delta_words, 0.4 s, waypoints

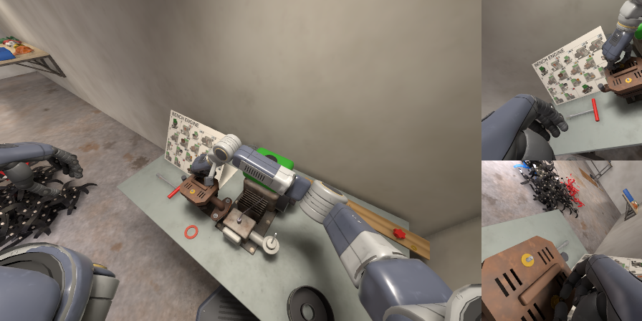R -143 533 397, 4 99 14, -96 0 28, 0, tips 17 37 106, 18 58 107, 7 43 67, -10 41 60, -21 40 55. L -411 309 218, 1 100 0, -25 0 -97, 35, tips 15 -22 124, 21 -72 126, 4 -72 125, -13 -73 121, -28 -74 110. Base. Head 5 47. Camera 722, 0 73 68, 100 0 0

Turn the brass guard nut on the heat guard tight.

R right 2 down 1 near 1 cw 44 open 1t501505498i501495498m500500497r500501497l500501498 L right 0 tipaway 0t500500501i500500500m500500500l499501500 B500500500
